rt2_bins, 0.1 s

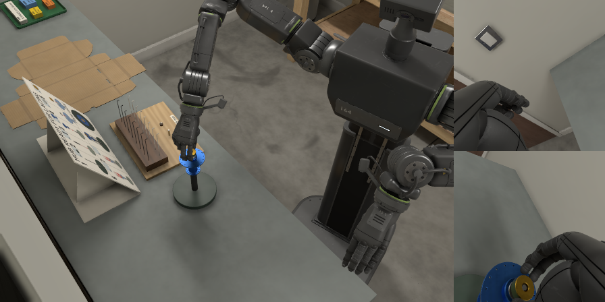R 463 -363 197, 0 -1 -100, 95 32 -1, 27, tips 12 20 103, 20 60 105, 5 59 104, -8 34 52, -18 33 46. L 547 161 346, 0 0 -100, -100 0 0, 81, tips 13 10 103, 18 -89 104, 3 -90 105, -11 -90 102, -24 -88 86. Base. Camera 1061 201 1155, -52 -39 -76, -60 80 0

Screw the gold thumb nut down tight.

0 127 126 128 128 129 170 166 128 128 128 128 128 128 128 128 128 128 128 128 129 127 130 128 127 128 128 128 128 0 128 128 128 128 128 128 128 128 128 128 128 128 128 128 128 128 128 128
